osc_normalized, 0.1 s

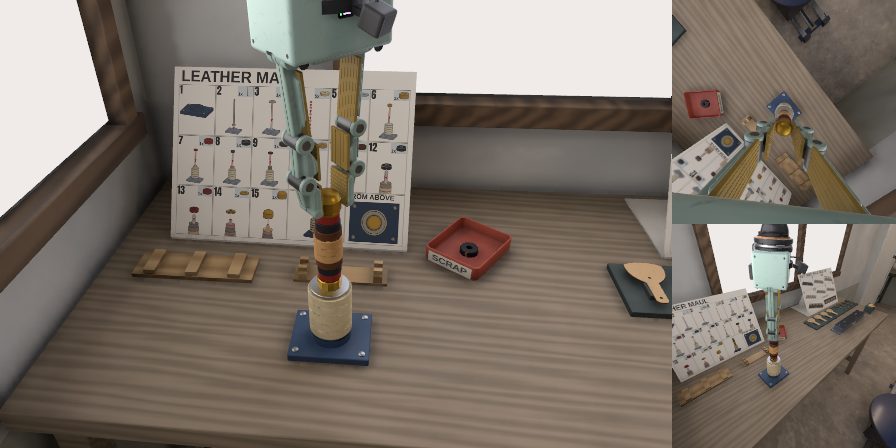R 654 692 245, 1 0 -100, -67 75 0, 31. Camera 113 623 562, 83 9 -56, 10 -100 -2

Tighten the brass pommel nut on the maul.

[0.000, 0.000, 0.000, 0.000, 0.002, -0.252, 1.00]
